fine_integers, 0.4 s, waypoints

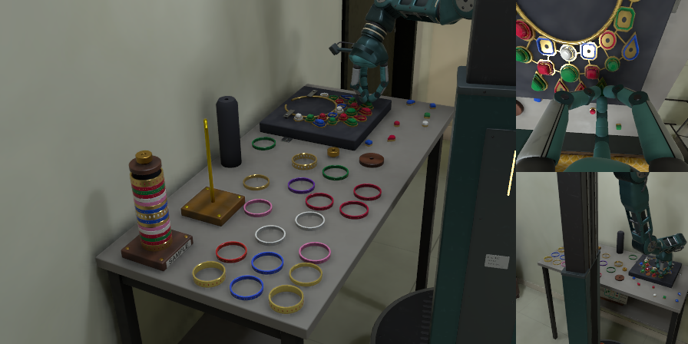R 250 328 64, 0 0 -100, 79 -61 0, 6, tips 0 -11 152, 10 6 152, -10 6 152. Base. Camera -1338 158 739, 83 25 -49, 26 -96 -5
24968,32772,6375,-28189,-13863,16,608,0,-1095,15208,982,567,15238,-1017,587,15230,0,0,0

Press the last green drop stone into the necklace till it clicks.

24772,32517,5072,-28186,-13866,14,0,0,-562,15209,472,303,15245,-507,323,15236,-3,0,3
